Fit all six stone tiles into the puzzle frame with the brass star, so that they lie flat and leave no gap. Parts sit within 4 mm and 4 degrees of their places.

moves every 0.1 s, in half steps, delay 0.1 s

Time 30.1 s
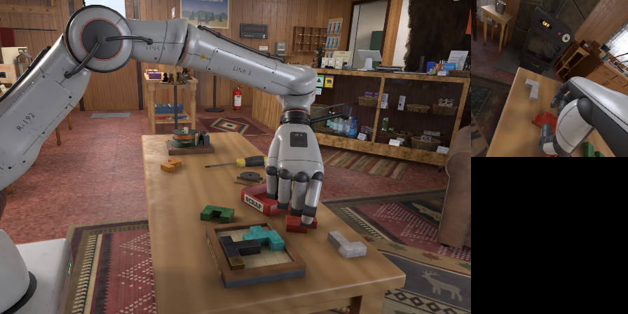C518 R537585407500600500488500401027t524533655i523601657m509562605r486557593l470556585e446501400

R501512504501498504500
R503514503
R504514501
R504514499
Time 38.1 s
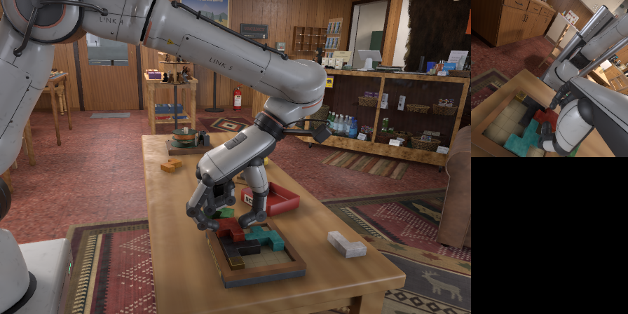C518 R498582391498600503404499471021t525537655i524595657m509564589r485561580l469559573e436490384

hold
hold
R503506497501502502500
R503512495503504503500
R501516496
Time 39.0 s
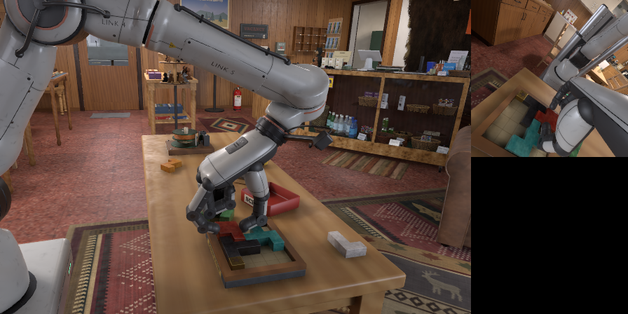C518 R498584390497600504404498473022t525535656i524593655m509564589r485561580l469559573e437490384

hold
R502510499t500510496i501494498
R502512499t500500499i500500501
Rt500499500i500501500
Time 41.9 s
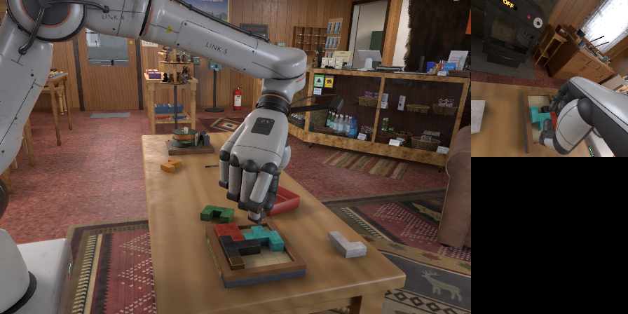C518 R515575390495600500468499405010t524544654i525590657m509562605r486557594l470556585e432488390

R525500501499464498500
R527500498499462498500
R525500499501462498500
R525502501501464498500
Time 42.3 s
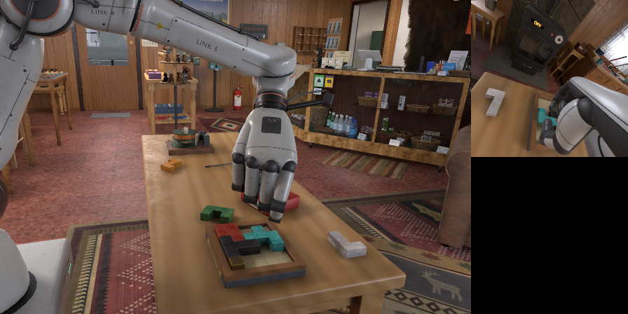C518 R520575390495600499497499400010t524544654i525590657m509562606r486557594l470556585e428486389

R525502501499464498500
R525502499499462498500
R525502499501462498500
R525502499501464498500
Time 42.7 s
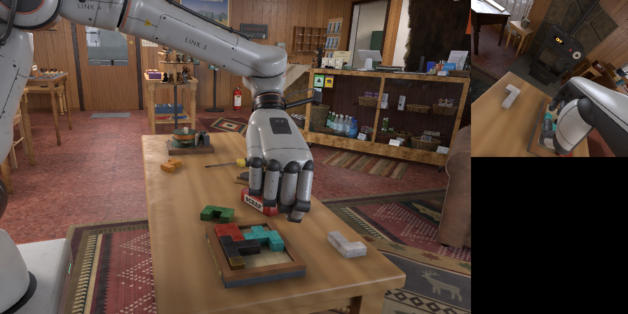C518 R525575390496600498525499403010t524544654i525590657m509562606r486557594l470556585e423484387

R525502499501464498500
R525504499501462498500
R525504499501462498500
R525504499499464498500
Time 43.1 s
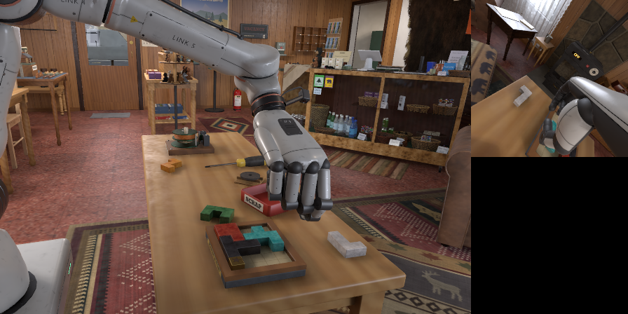C518 R530575390498600498552500414010t524544654i525590657m509562606r486557594l470556585e419483384

R525504499502464499500
R526504496502462499500
R524506497501462498500
R524506497501464498500
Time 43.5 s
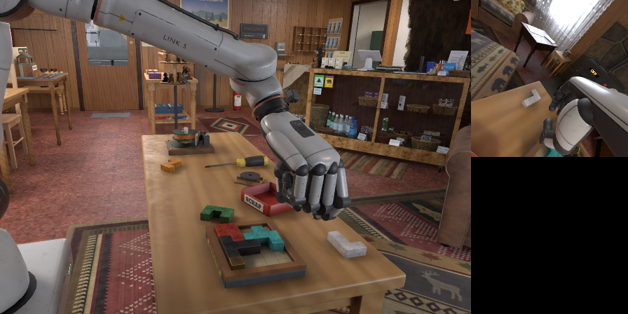C518 R535576390498600498574500433010t524544654i525590657m509562606r486557594l470556585e417482382

R525504499501464498500
R526506496502464499500
R526508496502464499500
R526508496502462499500
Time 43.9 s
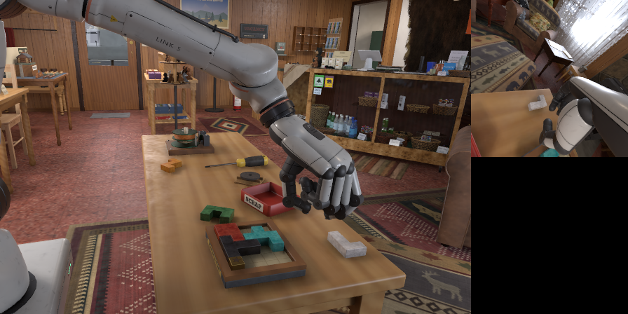C518 R540576390498600498590501456010t524544654i525590657m509562606r486557594l470556585e416481380

R524508497502462499500
R524510497502464499500
R524512497502466499500
R524512497504466499500
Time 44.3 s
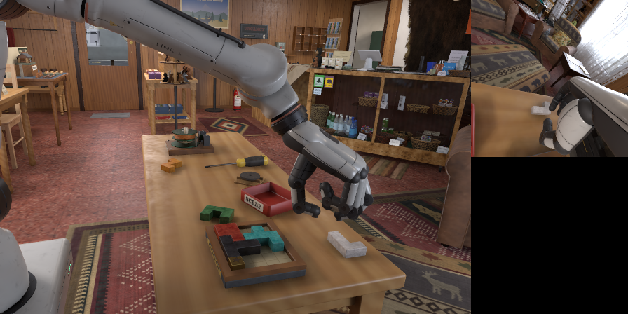C518 R545578390498600498599501484010t524544654i525590657m509562606r486557594l470556585e419482378

R524512495504466499500
R524514495502468499500
R524516495502470499500
R522518496502470499500
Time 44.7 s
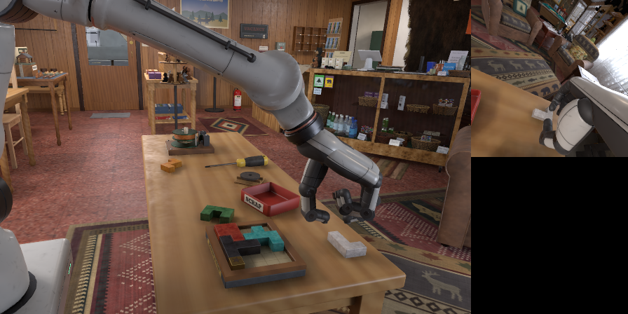C518 R550580390499600498600501510010t524544654i525590657m509562606r486557594l470556585e424484377

R518522499502476499500
R512526498502484501500
R508524498
R504516499502498499500
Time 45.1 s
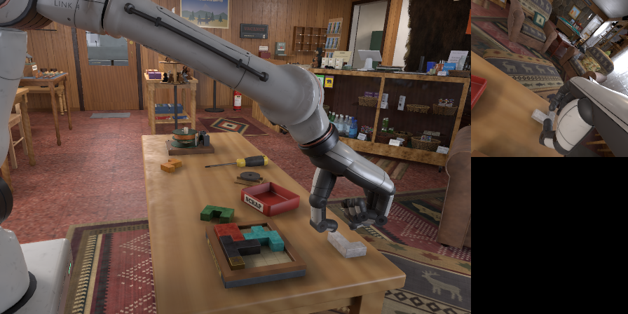C518 R552584390499600499597501526010t524544654i525590657m509562606r486557594l470556585e428486376

R502510499
hold
hold
hold
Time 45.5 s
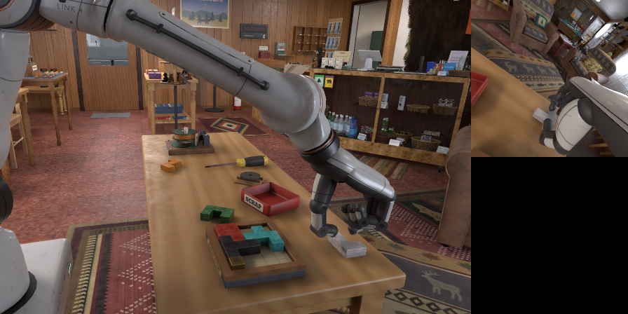C518 R552585390500600500597500526010t524544654i525590657m509562606r486557594l470556585e428486376

hold
R506510500502502501500
R507516502
R506518500
R504516501
R504516499
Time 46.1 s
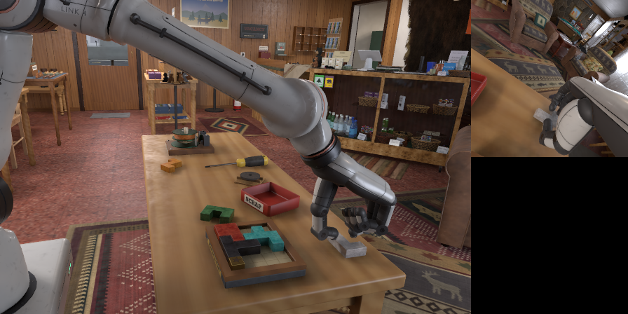C518 R553587390499600501597501525010t524544654i525590657m509562606r486557594l470556585e430486376

R502512499t500503500i500497500
R502508499t500505500i501495500
R502506499i501495500
Rt500498500i501495500
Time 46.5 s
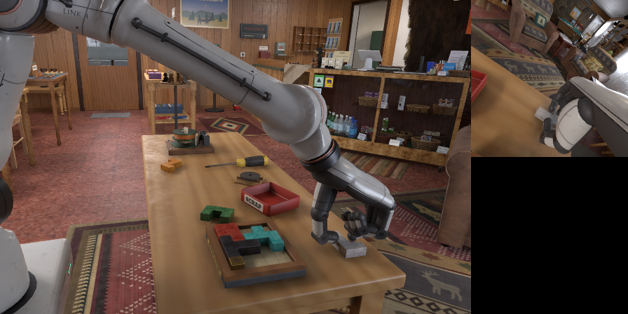C518 R553589390499600501597501525005t524547654i525586657m509562606r486557594l470556585e430486376

R504506499t500498500i500499500
Rt500502499i500497498m500500498r500500498l500500499
Rm500500497r500501497l500500497
Rt500504499i500497499m500500496r500501496
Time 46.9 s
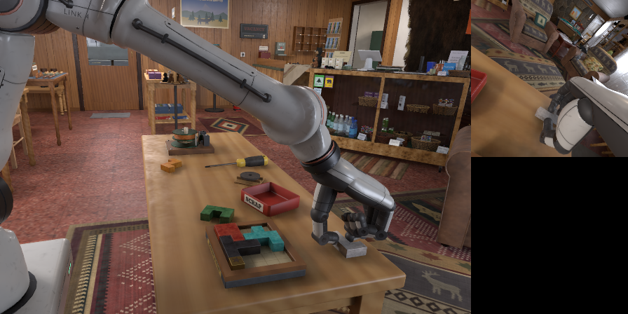C518 R553589390499600501597501525004t524547654i526584656m509562604r486557593l470556584e430487376

Rt501504499i501496499m500500497r500501497l500501497
R502500499t501505498i501495498m500500497r500500497
R502492499t501506498i501494498m500500497l500501498
R501480498500498500500t501507497i501494497r499501498
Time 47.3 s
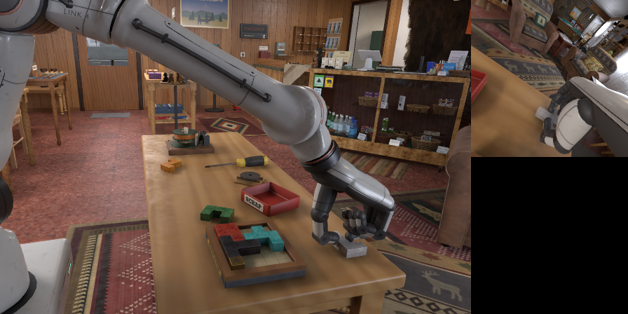C518 R553589390499600501597501525004t525547655i526584657m509562600r486558589l470557580e430486376

R494470493500488500500t501508497i501493497m500500498r499501498l501500498
R486468489500478500500
R479470487500470500500t500509496i501492496m500501498r500500498
R475476487501466502500
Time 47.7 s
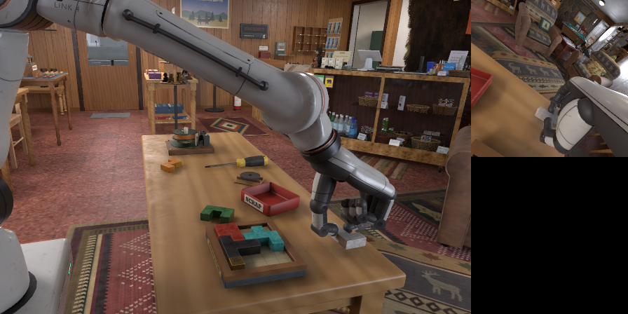C518 R551582389500600500593500536004t525547655i526584657m509562598r486558587l470557578e427485374

R475482485501464502500t501510496i502490496m500500498r500501498l500501499
R474486483501462502500
R472488483501462502500t502512495i502489494m500500498r500501498l500501498
R474490483501462502500
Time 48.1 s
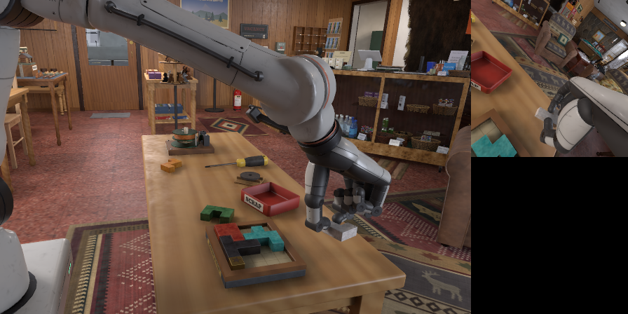C518 R544577386500600500580500560004t524547655i526583657m509562595r486559585l469558577e425484371

R475492485501464504500
R474494483499462504500t501514494i502488493m500500498r500501498l501500499
R472494483499462504500
R472496483501462504500t502515493i503487493m500501498
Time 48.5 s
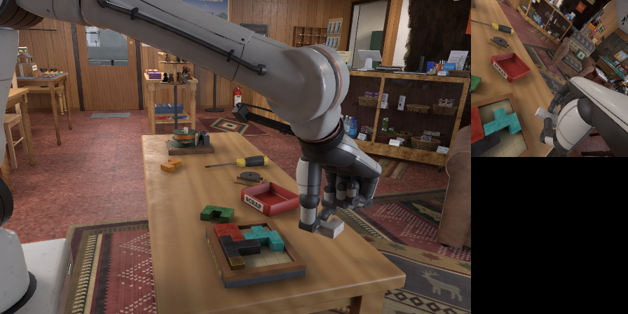C518 R538575382501600500559500580004t524547655i525583657m509563593r486560583l469558575e427485369

R475498485501464504500
R474500483501464502500t502516492i503486492r499501498l500501499
R473500485501462502500
R473500485499462504500t502517492i502484491m500500498l500501498
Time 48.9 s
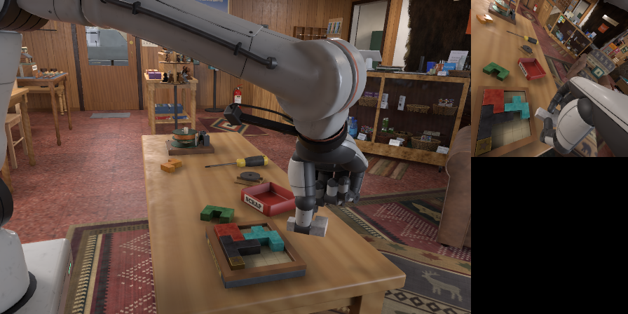C518 R531573379501600500535499594005t524547655i526583657m509564592r486560581l469559574e429486367

R474504483499462504500
R474506483499462504500
R473506485499462504500
R475508485499464504500t502518491m500500499r500501499
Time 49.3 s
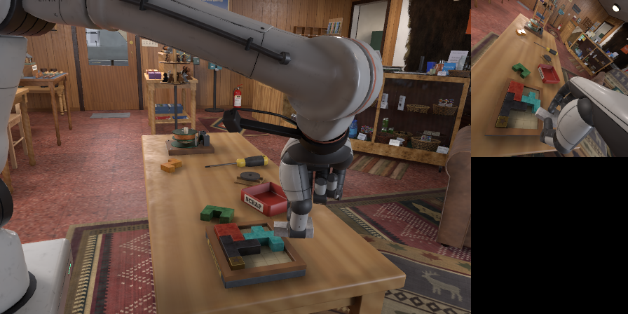C518 R525573376501600500507500600005t524547655i525583657m509564590r485561581l469559573e432488366

R475512485499464504500
R477518486499466504500
R484524490501476504500
R491528492501484504500
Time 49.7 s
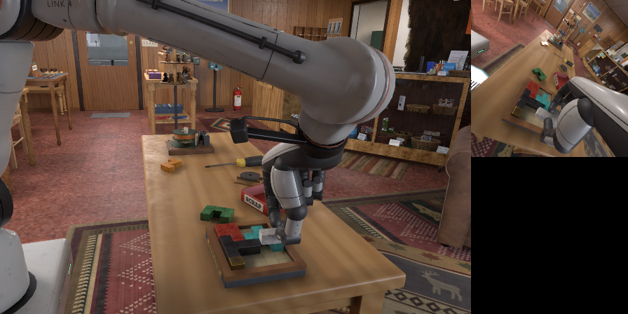C518 R519575373501600500482500598005t524547655i525583657m509564589r486561580l469560573e435490365

R496524495
R499516498
R502508499
hold
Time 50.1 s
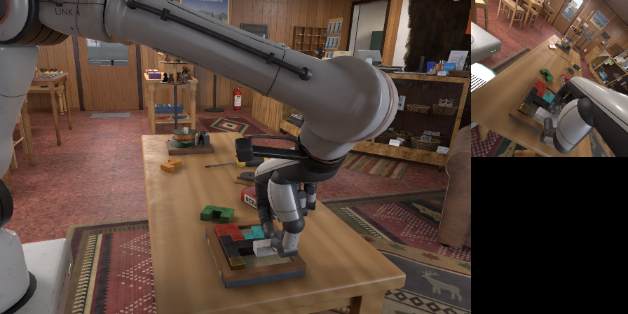C518 R518579373500600501477499597005t524547655i525583657m509564589r486561580l469560573e437490365

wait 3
R505504496
R507504496499500502500
R507506496499498502500
R506508498499498504500
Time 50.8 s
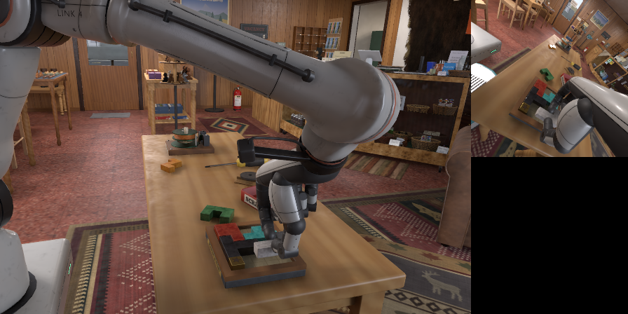C518 R519579372499600500477500597005t524547655i525583657m509564589r486561580l469560573e438491364

R504510499
R502512499
R502514501500498500500
R502514501
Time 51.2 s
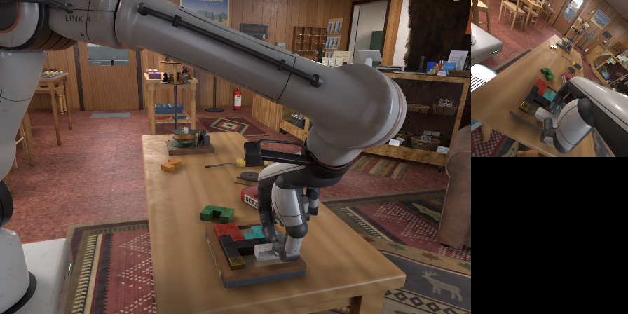C518 R519581372497600500476500597005t524547655i525583657m509564589r486561580l469560573e439492364

R502516501
R502514499
R504514499500498500500
R506512498
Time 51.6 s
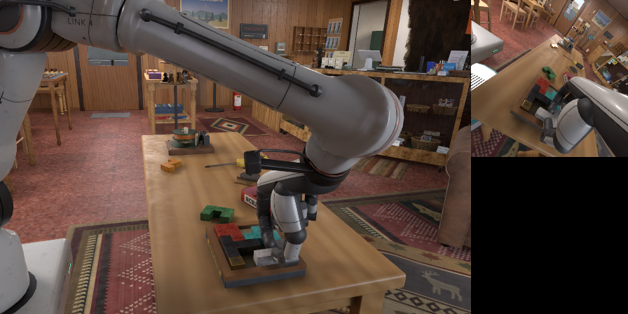C518 R519583373497600500475500597005t524547655i525583657m509564589r486561580l469560573e440493364

hold
R504504499
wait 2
R504504499t501509496i502492496
R504506499t501500500i500499500
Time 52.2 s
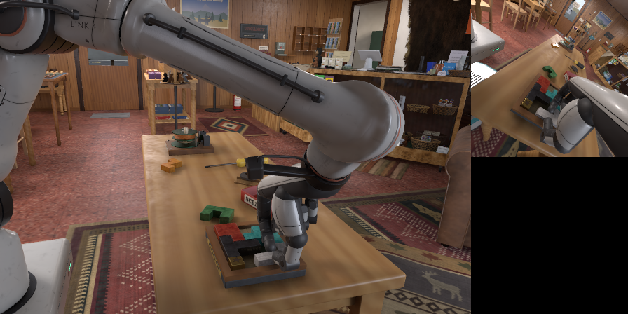C518 R519584373497600500475500597005t524547655i525583657m509564589r486561580l469560573e441493364

Rt500499500i500501500
Rt500498500i500502500
Rt500497500i500503500
Rt500497500i499504500m500500501r500500501l500500501
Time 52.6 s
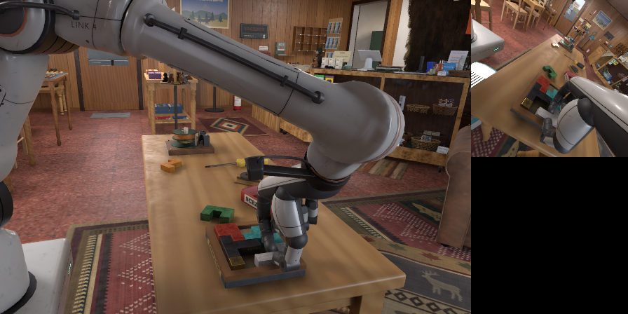C518 R519585373497600500475500597007t525546655i526585657m509564589r486561580l469560573e441493364

Rt500499500m500499507r500500504l500500504
R502502499t500501499m500499508r500497508l501497507
R502494499m500500509r500498505l502495506
R502482499m499500508r500496506l501497505
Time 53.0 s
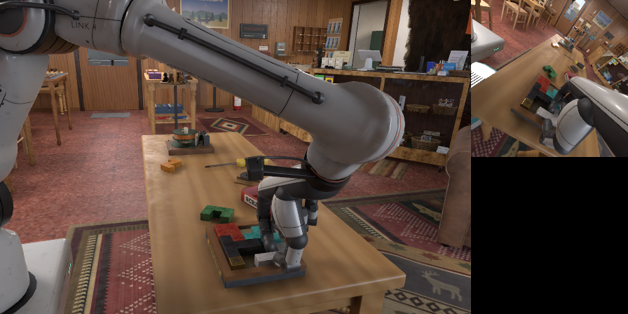C518 R519585373497600500475500597009t525545655i525588657m509562596r486559586l469557578e440493364

R494470516500506500500i500500499m499499507r500498505l501499504
R482462539500512500500t500499500i500501499
R468464566499520498500r500500503l501500502
R458476584501528498500m500501501l500500502
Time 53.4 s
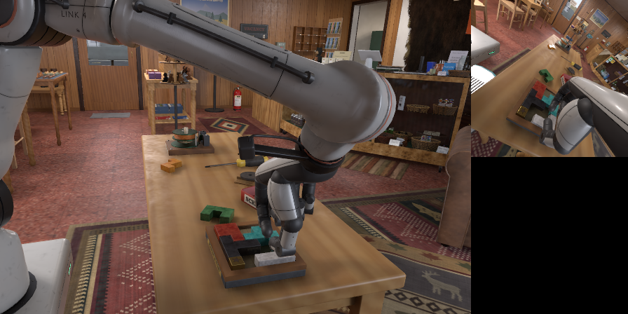C518 R516577378497600499481500598009t525545654i525589656m509561604r486557592l470555583e432487368

R453488594501530498500
R451498594501530498500
R451506594503530497500m500500501
R453512594503530497500
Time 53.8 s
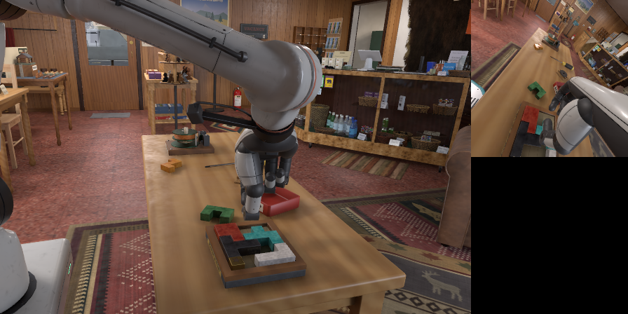C518 R505575399499600499503501600010t525544654i525590656m509562605r486557593l469555585e413480374

R456522589503530497500
R460532581503530497500
R471538557504520499500
R486538529504508499500
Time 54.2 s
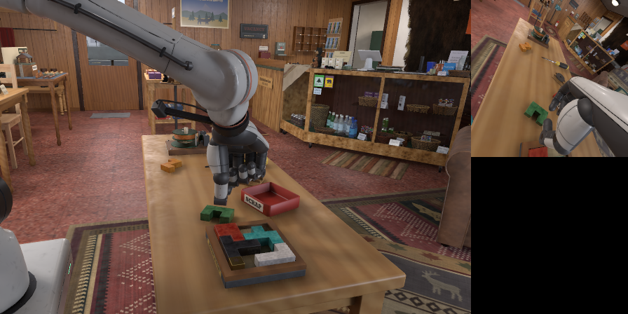C518 R495580417499600499525501597010t525544654i525590656m509561605r486557593l469555585e400478376

R497530511
R501518504
hold
hold
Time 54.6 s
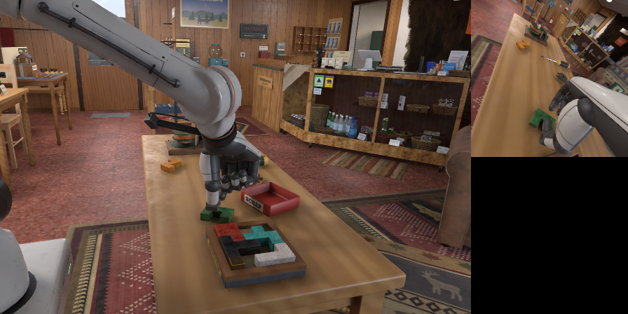C518 R494584420500600500527500596010t525544654i525590656m509561605r486557594l469555585e400478376

R502504499500500500500
hold
hold
hold
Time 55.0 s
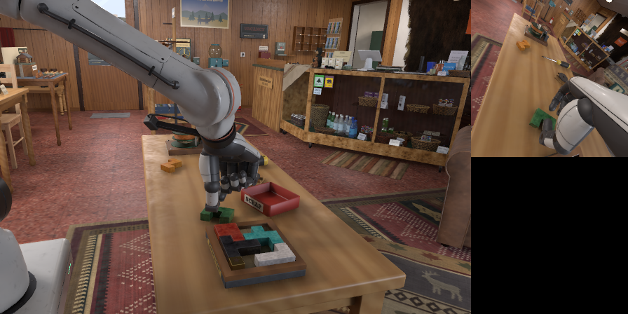C518 R493585420500600500527500596010t525544654i525590656m509561605r486557594l469555585e400478376

R504508501
R505514503501498502500
R505518503
R504518501
R502514499
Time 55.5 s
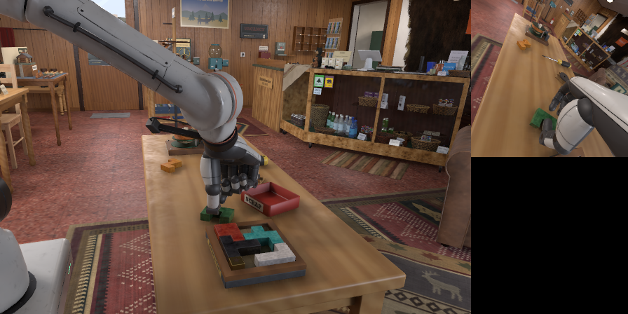C518 R494587420499600500526500597010t525544654i525590656m509561605r486557594l469555585e402478376

R502510499t500503500i500497500
R504508499t500505500i501495500
hold
Rt500498500i501495500
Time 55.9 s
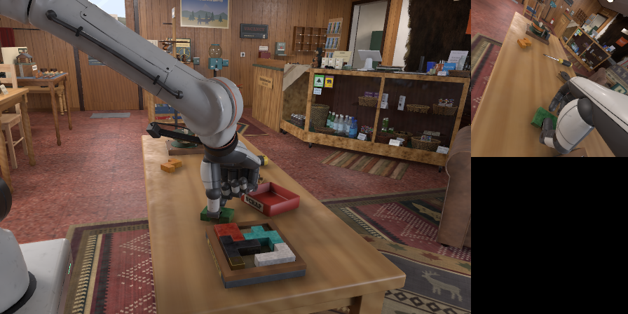C518 R494589420499600500526500597005t525547654i525586657m509561605r486557594l469555585e403479376

R502504499i500495500
Rt500502499i500497498m500500499r500501499l501501499
Rm500500497r500501497l501501497
Rt500506499i500497499m500500496r500501497
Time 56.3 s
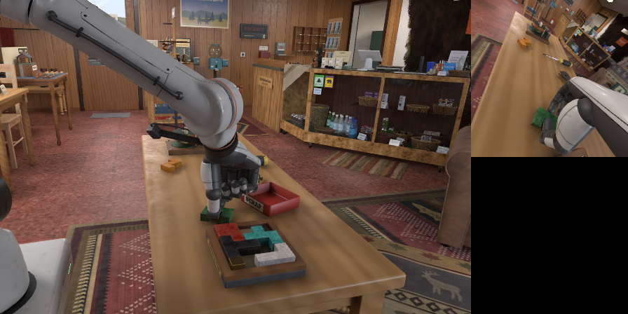C518 R494589420499600500526500597005t525546654i526583656m509562605r486557593l470556584e403479376

Rr500500497l500500498
R504502499i501495498m500500497l500500498
R504494499t501506498i501494498r500501498
R505480496t501507497i501494497m500500498r500501498l501501498
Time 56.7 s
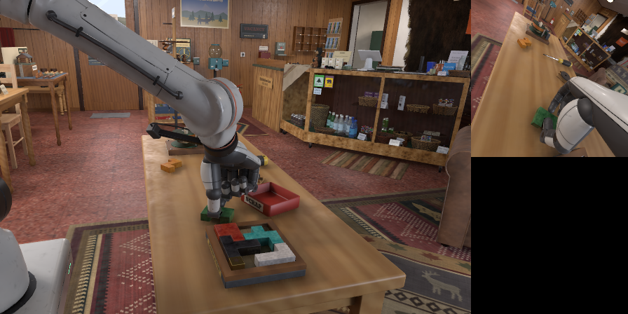C518 R494589420499600500526500597004t524547655i526583657m509562600r486557589l470556581e403479376

R512462486500492500500t501508497i501493497m500500498r500501498
R524452474500482500500
R536454460500474500500t501509496i502492496m500500498r500500498l500500499
R542464452498468501500
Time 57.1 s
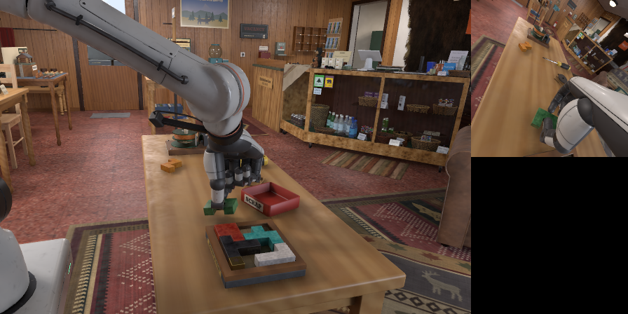C518 R497580417500600501517499598004t525547655i525583657m509562598r486558587l470557579e405479376

R547476448498466501500t501511495i502490495m500501498l500500498
R546486451499466502500r499501498
R544496451499466502500
R541506454498470501500t501513494i501489494m500500499
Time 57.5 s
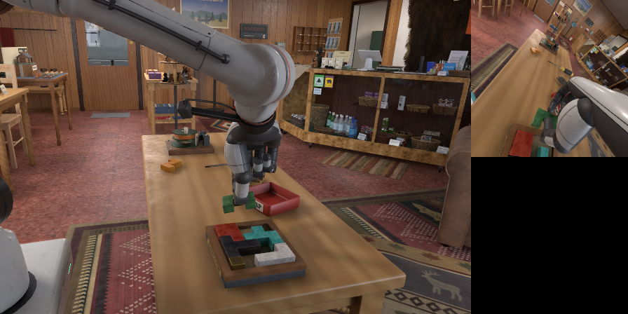C518 R506574406501600501492499600004t524547655i526583657m509563596r486559585l469557577e420482374

R532518467498478501500
R520526482499486502500t502514494i502488494m500500498r500501498l501501499
R510524491
R505514494t502515493i503487494m500500498l501501498
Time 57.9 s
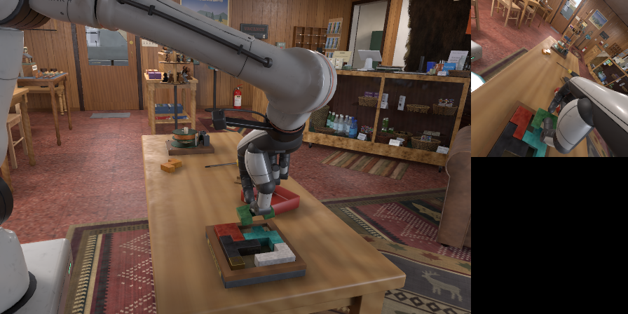C518 R511577401500600501477499597004t524547656i526583657m509563594r486559584l469558576e428486374

R504506499
R504504499t501516492i502486493r500501498l500500499
Rt502517492i502485492m500501499l500500499
hold
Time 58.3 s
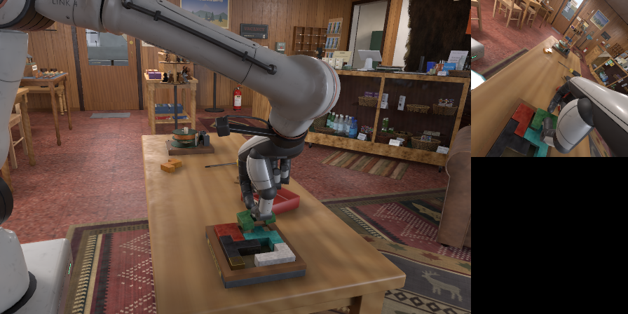C518 R512578400500600500477500597004t524547655i526583657m509563593r486560582l469558575e429486374

Rt502518491i502484491m500501498r500501498l500501499
Rm500500498l500501499
Rm500500498l500501499
Rt502517491i503485492l501500499
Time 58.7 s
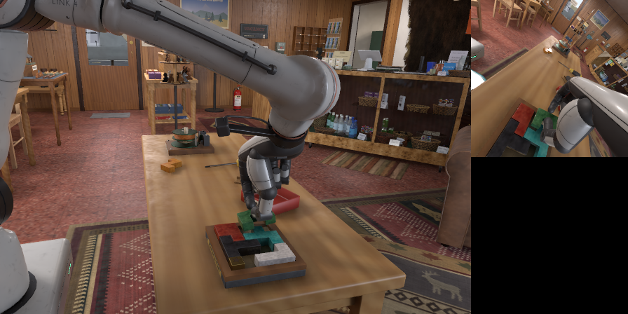C518 R512578400500600500477500597005t524547656i525583657m509564590r486561580l469559573e428486374

Rr499500499
R506500498498504509500
R508498498496506520500
R510498497495506525500
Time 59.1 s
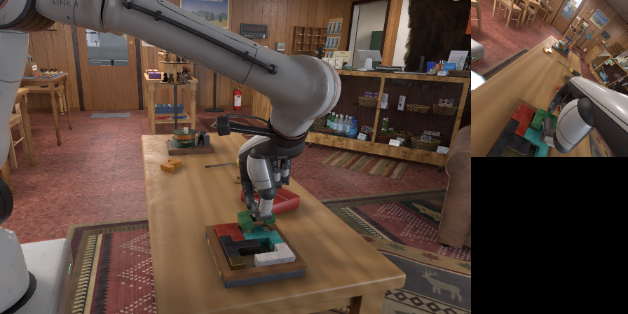C518 R512578400496600499479500598005t524547656i525583657m509564590r485561580l469559572e432487374

R509500495494506523500
R507502496496504514500
R504502499499502504500
hold
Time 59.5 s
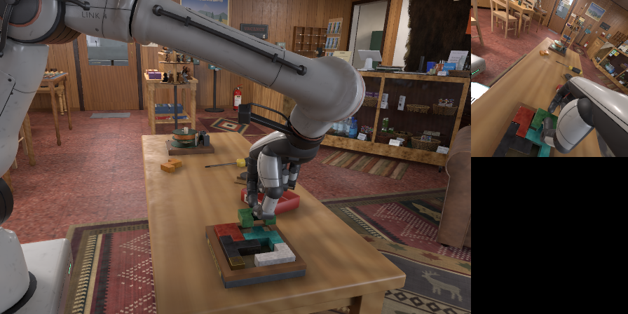C518 R512577399483598496483500598005t524547656i525583657m509564590r485561580l469559572e437490374

hold
hold
R504508499501496502500
R502510501501492504500
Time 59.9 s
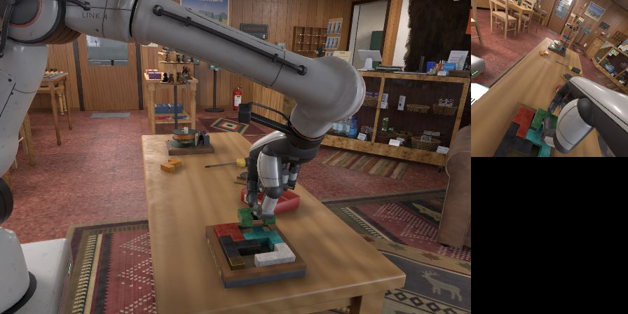C518 R512578399483598497482500598005t524547656i525583657m509564590r485561580l469559572e438490374

R502512501500492506500
R504510499499494504500
R504512499
R504510499
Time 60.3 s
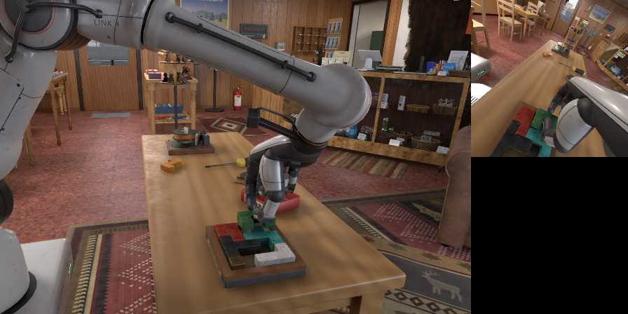C518 R512580400480598496477500597005t524547656i525583657m509564590r485561580l469559572e441492374

R502508499
R502508499
hold
R504504499
